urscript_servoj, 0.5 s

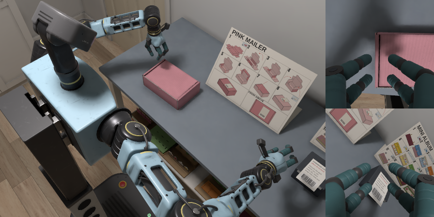R joints 62 108 -89 111 30 0 96, 487 -504 1021, 88 6 -47, 41 -59 70, 26, tips 18 -21 131, 19 21 131, -19 21 131, -19 -21 131. L joints 58 37 -55 85 60 -97 132, 547 222 952, 7 1 -100, 8 -100 0, 24, tips 19 20 131, 19 -20 131, -19 -20 131, -19 20 131. Torso joints 753. Base. Camera -136 -646 1981, 38 47 -80, 75 -66 -4
servoj([1.0751, 1.8791, -1.5611, 1.9387, 0.5294, -0.0042, 1.6781]) # right
rq_move(195) # right
set_thumb([0.018, -0.021, 0.131]) # right
set_index([0.019, 0.021, 0.131]) # right
set_middle([-0.019, 0.021, 0.131]) # right
set_ring([-0.019, -0.021, 0.131]) # right
servoj([1.0098, 0.6525, -0.9680, 1.4840, 1.0551, -1.6934, 2.2965]) # left
rq_move(201) # left
set_thumb([0.019, 0.020, 0.131]) # left
set_index([0.019, -0.020, 0.131]) # left
set_middle([-0.019, -0.020, 0.131]) # left
set_ring([-0.019, 0.020, 0.131]) # left
set_torso([0.753])
set_base([0.000, 0.000, 0.0000])

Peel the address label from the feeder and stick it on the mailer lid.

servoj([1.4370, 1.4723, -2.4407, 1.2959, 1.3182, 0.7637, 0.5531]) # right
set_index([0.019, 0.021, 0.132]) # right
set_middle([-0.019, 0.021, 0.132]) # right
servoj([1.0108, 0.6538, -0.9672, 1.4857, 1.0560, -1.6954, 2.2969]) # left
set_middle([-0.019, -0.021, 0.131]) # left
set_torso([0.752])
set_base([0.000, 0.000, -0.0003])
